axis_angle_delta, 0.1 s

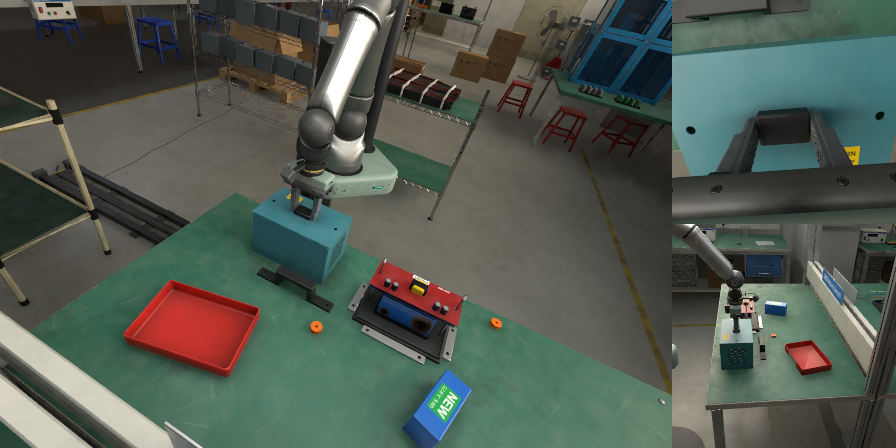R 339 -235 153, 0 0 -100, -74 -67 0, 48. Base. Camera 949 -491 662, -67 39 -63, 37 91 17

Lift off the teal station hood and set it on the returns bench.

position: 0.0 0.0 -0.2; gripper: 3.7
